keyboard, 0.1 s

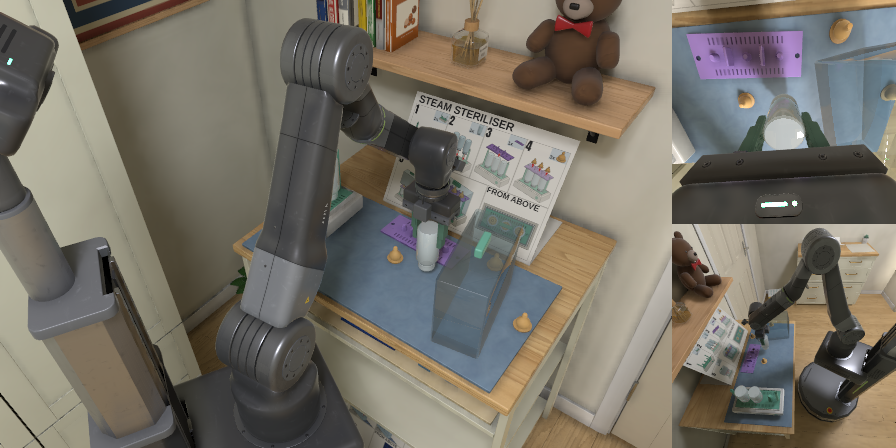R 157 811 887, 0 100 0, 78 0 -63, 49. Base. Camera 1698, -4 65 76, 100 6 0

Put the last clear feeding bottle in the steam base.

> a16 r15 w8 x10
